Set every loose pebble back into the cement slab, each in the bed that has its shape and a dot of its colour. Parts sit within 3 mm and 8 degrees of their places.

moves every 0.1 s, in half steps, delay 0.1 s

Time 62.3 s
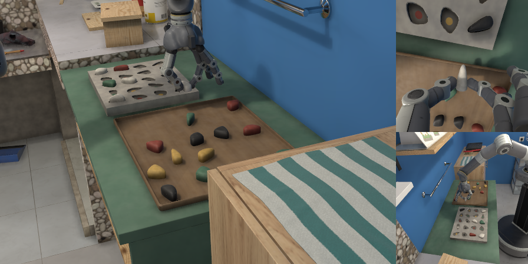C526 R483629603500600500590500544017t500479676i530594676m500519677r470596676e405499592

R467500629
R467500629
R465500628503500500500
R464502629
R465504628e479560532
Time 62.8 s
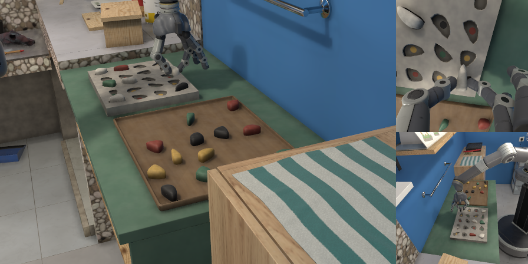C526 R473629639500600500590500543017t500479676i530594676m500519677r470596676e396509603

R468508620
R471512609
R478514585503502500500
R484516563
R492514539
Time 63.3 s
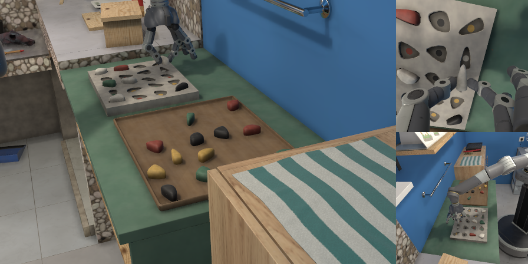C526 R465631669500600500590500543017t500479676i530594676m500519677r470596676e394527610

R497512518
R501516506
R500522503
R500522500
R501516498
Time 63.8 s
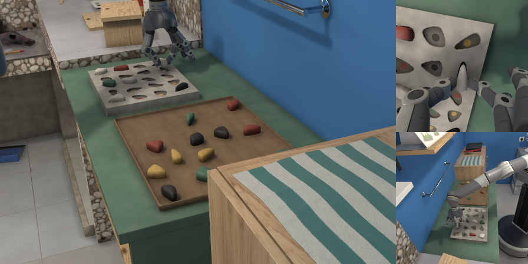C526 R463636675500600500591500542017t500479676i530594676m500519677r470596676e396535610

hold
R500500500
hold
hold
R502504501497502500500t500505498m500492498
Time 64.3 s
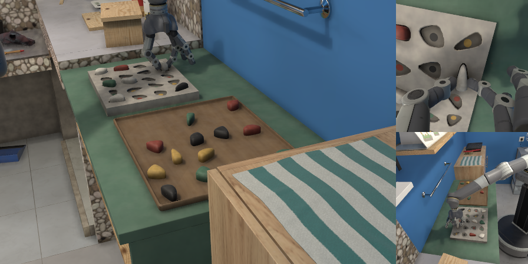C526 R463638675500600501591499542017t500479676i530594676m500519677r470596676e396536610

R502508501t500502499m500497499
R500508500t500499500m500501500
Rt500498500m500502500
Rt500496500m500503500
R501500498t500495500m500504500
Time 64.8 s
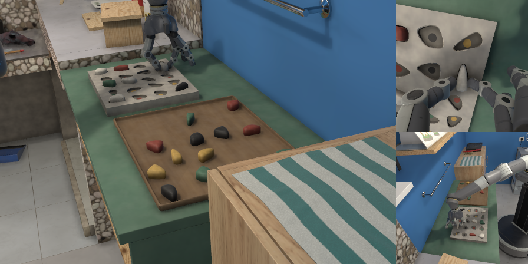C526 R463639675500600499591500542021t500477675i530594676m500522678r470596676e397538609

R501492498t500489500i500515492m500510500r500514492
R501484498t500489500i500517491m500510500r500517490
R503470490500502500500t500494500i500517490m500505500r500518489
R505462476i500516489r500516489
R510462455500506500500i500513490r500512490
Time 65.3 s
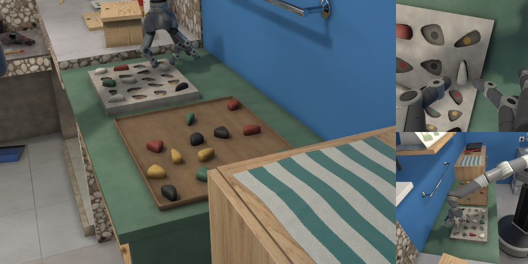C526 R464635674500600500591500541041t500467675i530612667m500531678r470613666e396535610

R515470434500510500500t500501500i500509492r500508493
R519480415500512500500i500505496
R521488402499514502500r500503497e490444490
R523496396497516500500r500503497
R524498394497516500500r500503497
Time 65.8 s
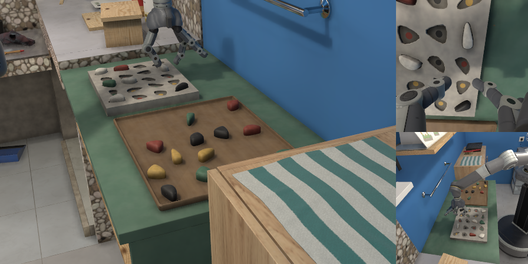C526 R469629652500600500595500531040t500467676i530625657m500531678r470619662e392517608

R524500394499516502500r500503497
R524500394500516500500r500503497
R523500396498516499500r500503497
R523500396497516500500r500504496
R524500394499518502500e521480478
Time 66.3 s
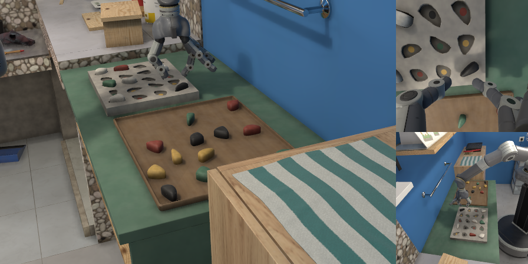C526 R475629623500600500599500516040t500467676i530625657m500531678r470616665e395506602

R524500394499516502500r500506495
R523502396498516499500
R522506398498516499500
R521514402500516500500r500505496
R521522409500514500500r500505496
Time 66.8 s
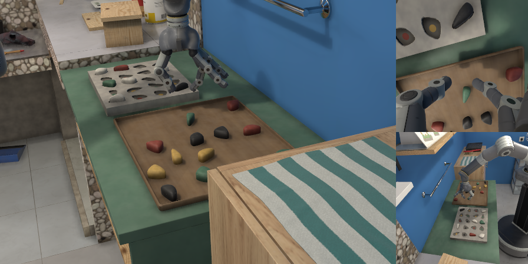C526 R482630595500600500600500500040t500467676i530625657m500531678r470618663e403500595

R517530428499512502500r500505496
R512532449499510502500r500504496
R507528470498506499500r500503497
R503520482
R499508494
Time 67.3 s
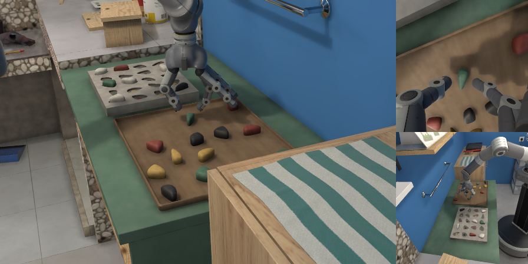C526 R486637580500600499600500492040t500467676i530625657m500531678r470624658e412503590

hold
R500500500
hold
R500502500t500503500m500496500
R502518501500502500500t500504500m500495500
R503532500t500504500
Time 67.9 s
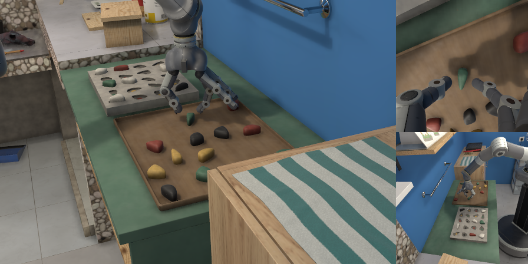C526 R486639579500600499600500491037t500469675i530625657m500529678r470625657e412504590

R501530498503502500500t500504500m500495500e509522504
R500518500t500504500m500495500e505514504
R497508500500500500500t500504500e502506501
Rt500504500m500495500
Rt500504500m500495500
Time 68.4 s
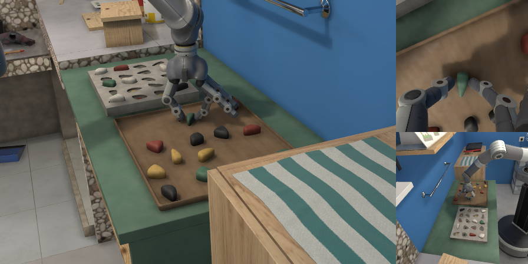C526 R486644579500600500600500490024t500474675i530625657m500522678r470625657e414508591

Rt500504500m500495500
R500500500t500504500m500499500
Rt500501500m500497499r500499501
Rt500503499i500497502m500492497r500495504
R501496498t500506497i500493506m500487495r500493506
R500484500i500493506m500488496r500492506
